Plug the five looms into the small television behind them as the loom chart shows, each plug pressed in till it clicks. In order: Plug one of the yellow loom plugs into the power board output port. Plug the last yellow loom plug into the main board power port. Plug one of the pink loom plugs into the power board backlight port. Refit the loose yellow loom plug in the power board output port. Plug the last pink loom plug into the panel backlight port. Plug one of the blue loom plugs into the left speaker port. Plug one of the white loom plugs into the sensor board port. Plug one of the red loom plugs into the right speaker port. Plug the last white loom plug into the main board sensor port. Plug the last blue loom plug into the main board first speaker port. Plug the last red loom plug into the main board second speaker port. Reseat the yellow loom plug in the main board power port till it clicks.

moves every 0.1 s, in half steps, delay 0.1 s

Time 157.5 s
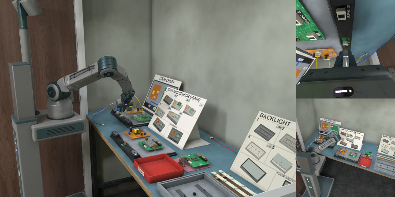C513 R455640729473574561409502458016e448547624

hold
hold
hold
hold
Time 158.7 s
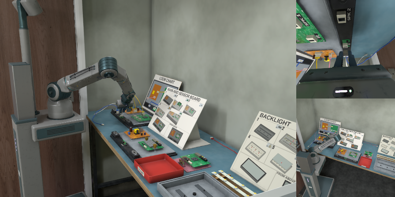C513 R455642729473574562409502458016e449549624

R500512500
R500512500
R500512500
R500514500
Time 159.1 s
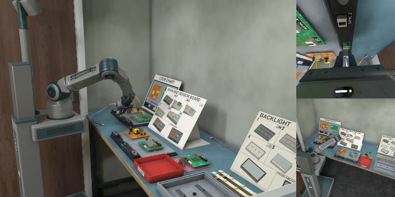C513 R455645729473574562409502458016e450550625

R500518500
R500522500
R500524500498500499500
R500518500
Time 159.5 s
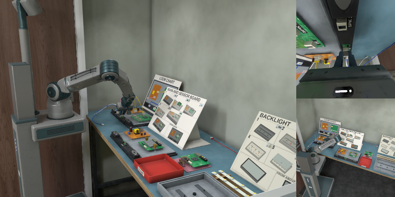C513 R455647729473573562409502458016e451553624

hold
hold
R500508500
R500502500
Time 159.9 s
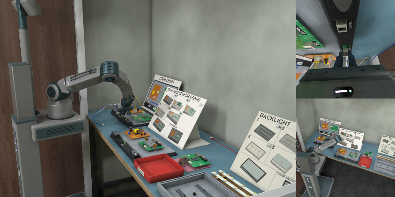C513 R455647729473573563409502458016e451554624

R500500500
R500500500498500499513
hold
hold
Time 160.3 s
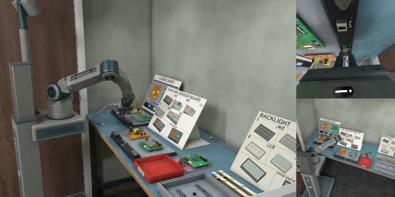C513 R455647729473574562409502458024e450552625

hold
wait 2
R502492494
R504482486497500501500
R506466477492506504500
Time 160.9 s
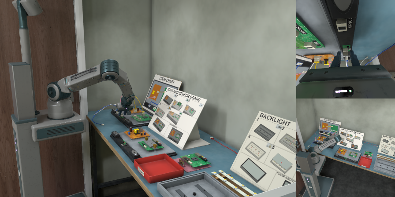C513 R455646729473574562409502458029e450551624

R503452471486512510500
R495438468477526516500
R488430468470538521500
R482426473462550525500
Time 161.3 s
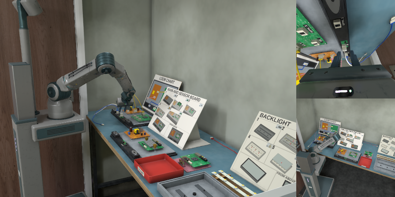C513 R456637723474578557406493468029e443539624

R478428476461560527500
R478434478460566524500
R481442482460570521500
R486454488461574515500
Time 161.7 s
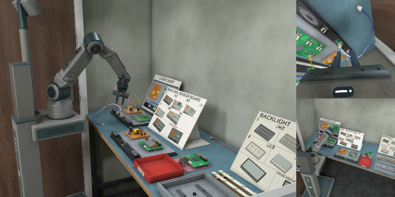C513 R452622717481588543404473513029e425514636

R492466494463576509503
R495474497466578504500
R498478499468578501500
R498480499472580496500
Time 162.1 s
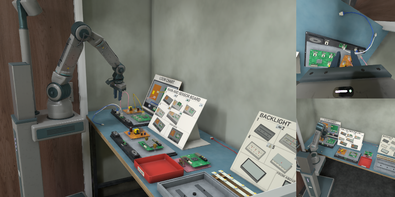C513 R450614716493596526429477566032e406500655

R498480499476582493500
R498480499479584488500
R498480499481584485500
R498482499483582482500
